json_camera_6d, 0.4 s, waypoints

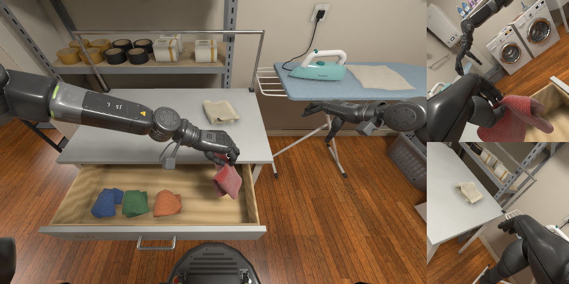R 355 -55 578, -12 45 89, -46 -82 35, 96, tips 16 -12 123, 21 104 125, 4 106 125, -13 107 121, -28 104 103. L 40 64 523, 34 60 73, -94 20 27, 8, tips 16 -38 123, 21 -61 125, 4 -60 125, -12 -56 122, -28 -57 109. Base. Head 0 49. Camera 1386, 0 -63 -77
{"right": {"position": [0.355, -0.055, 0.578], "rotation": [-0.882, 0.363, -0.301, -0.457, -0.817, 0.353], "gripper": 0.096, "thumb": [0.016, -0.012, 0.123], "index": [0.021, 0.104, 0.125], "middle": [0.004, 0.106, 0.125], "ring": [-0.013, 0.107, 0.121], "little": [-0.028, 0.104, 0.103]}, "left": {"position": [0.040, 0.064, 0.523], "rotation": [-0.012, 0.776, -0.631, -0.941, 0.205, 0.270], "gripper": 0.008, "thumb": [0.016, -0.038, 0.123], "index": [0.021, -0.061, 0.125], "middle": [0.004, -0.060, 0.125], "ring": [-0.012, -0.056, 0.122], "little": [-0.028, -0.057, 0.109]}, "base": [0.000, 0.000, 0.000], "head": [-0.001, 0.849]}

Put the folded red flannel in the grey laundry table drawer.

{"right": {"position": [0.355, -0.055, 0.578], "rotation": [-0.882, 0.365, -0.298, -0.457, -0.816, 0.354], "gripper": 0.096, "thumb": [0.015, -0.012, 0.124], "index": [0.021, 0.106, 0.125], "middle": [0.004, 0.106, 0.125], "ring": [-0.013, 0.107, 0.121], "little": [-0.028, 0.104, 0.102]}, "left": {"position": [0.042, 0.100, 0.544], "rotation": [0.000, 0.775, -0.632, -0.936, 0.222, 0.273], "gripper": 0.000, "thumb": [0.016, -0.049, 0.119], "index": [0.021, -0.052, 0.122], "middle": [0.004, -0.056, 0.123], "ring": [-0.012, -0.056, 0.122], "little": [-0.028, -0.058, 0.109]}, "base": [0.000, 0.001, 0.000], "head": [-0.001, 0.841]}
